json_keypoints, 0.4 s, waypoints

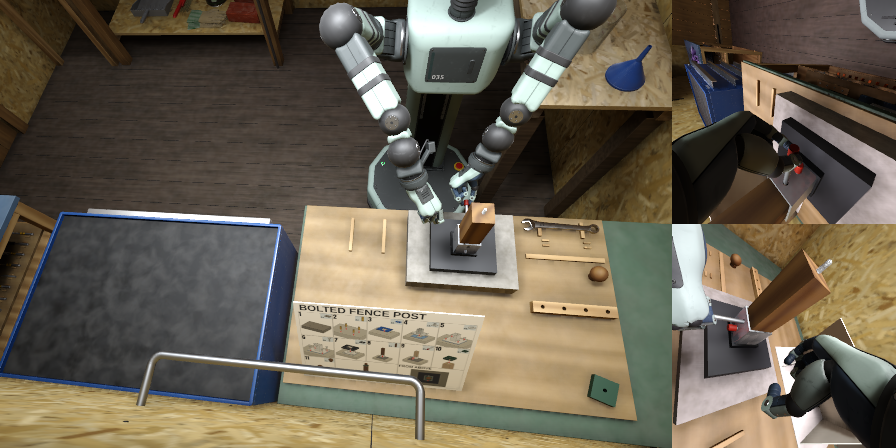R 543 -60 227, 0 0 -100, 77 64 0, 20, tips 14 17 90, 14 62 92, 5 36 62, -8 34 56. L 471 54 162, 55 28 -78, 1 94 35, 3, tips 13 -27 105, 13 -49 105, 6 -38 53, -8 -36 47. Base. Camera 957 -166 1136, -37 -12 -92, -10 99 -9
{"right": {"points": [542.4, -59.2, 347.1, 527.3, -72.6, 227.1, 557.8, -46.9, 227.0], "thumb": [13.7, 16.7, 90.5], "index": [14.0, 62.0, 91.5], "middle": [5.2, 36.2, 61.9], "ring": [-8.2, 34.0, 55.5]}, "left": {"points": [404.5, 19.6, 255.6, 471.0, 64.7, 165.8, 470.8, 42.8, 157.7], "thumb": [13.1, -27.5, 104.6], "index": [13.2, -48.9, 105.4], "middle": [5.6, -37.9, 52.8], "ring": [-8.2, -36.0, 46.8]}, "base": [0.0, 0.0, 0.000]}

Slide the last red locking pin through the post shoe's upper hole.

{"right": {"points": [542.7, -59.3, 346.9, 527.4, -72.8, 226.9, 558.2, -46.9, 226.9], "thumb": [13.6, 16.4, 90.4], "index": [13.9, 62.1, 91.5], "middle": [5.2, 36.5, 61.5], "ring": [-8.2, 34.2, 55.0]}, "left": {"points": [411.7, 20.3, 256.0, 478.3, 63.8, 165.6, 478.2, 45.1, 158.6], "thumb": [14.2, -36.6, 102.2], "index": [15.2, -38.8, 101.6], "middle": [5.6, -37.9, 52.7], "ring": [-8.2, -35.7, 47.0]}, "base": [0.0, 0.1, 0.000]}
